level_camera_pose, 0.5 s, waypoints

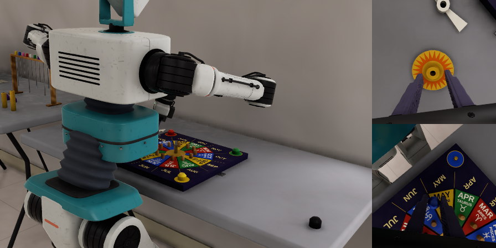R -114 502 1379, -31 95 -1, -3 0 100, 27. L -283 522 1720, 0 100 0, 24 0 -97, 48. Base. Camera 573, 1 29 96, 100 -4 0
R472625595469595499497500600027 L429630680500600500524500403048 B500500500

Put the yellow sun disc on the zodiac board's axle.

R445627603471595488464500593000
